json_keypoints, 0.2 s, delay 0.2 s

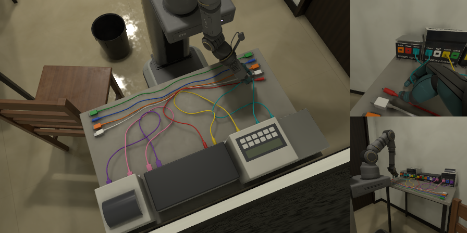R 427 139 46, 12 65 -75, 98 -19 0, 7, tips 13 26 104, 13 53 105, 5 37 62. Base. Camera 805 -277 974, -34 8 -94, 37 93 -5
{"arm": {"points": [412.1, 60.7, 135.2, 414.1, 141.8, 45.8, 440.1, 136.8, 45.8], "thumb": [12.9, 25.5, 104.5], "index": [13.1, 52.8, 105.2], "middle": [5.4, 36.5, 61.7]}, "base": [0.0, 0.0, 0.000]}

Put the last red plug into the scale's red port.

{"arm": {"points": [418.5, 54.9, 142.2, 421.7, 135.7, 52.8, 445.1, 131.3, 52.7], "thumb": [12.9, 25.6, 104.5], "index": [14.2, 46.9, 103.8], "middle": [4.4, 36.5, 62.7]}, "base": [0.0, 0.1, 0.000]}
